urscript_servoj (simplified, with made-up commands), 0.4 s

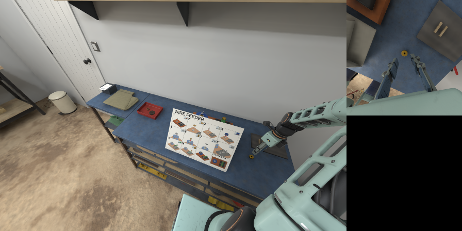R joints 33 44 14 98 -13 38 -57, 514 -195 884, 3 2 -100, 70 -72 0, 42. Torso joints 405. Base. Camera -5 165 1543, 65 26 -71, 37 -93 0
servoj([0.5786, 0.7753, 0.2413, 1.7114, -0.2226, 0.6644, -1.0030])
rq_move(177)
set_torso([0.405])
set_base([0.000, 0.000, 0.0000])

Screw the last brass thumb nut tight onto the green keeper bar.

servoj([0.5590, 0.8565, 0.2151, 1.7030, -0.2405, 0.5864, -0.9852])
set_base([0.000, 0.000, -0.0001])
